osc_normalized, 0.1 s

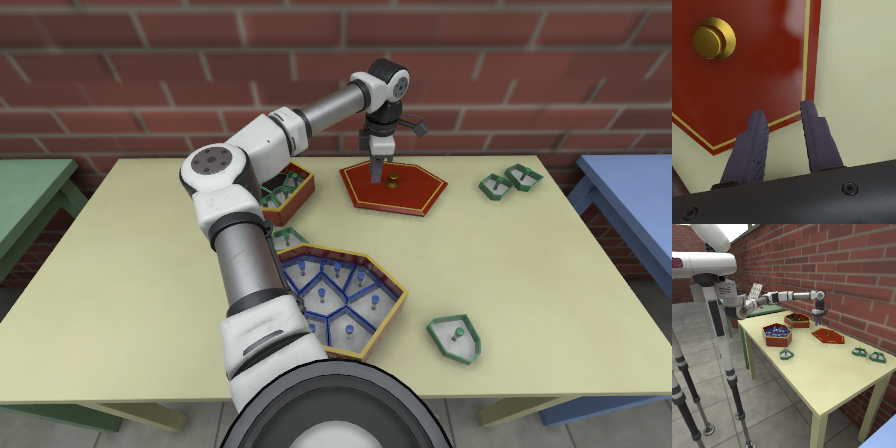R 819 -95 100, 0 0 -100, -100 -4 0, 28. Base. Head 0 50. Camera 247 0 584, 65 0 -76, 0 -100 0

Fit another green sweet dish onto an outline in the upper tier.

[-0.035, -0.174, -0.003, -0.005, 0.001, -0.175, 0.50, 0.000, 0.000, 0.000, 0.000, 0.000]
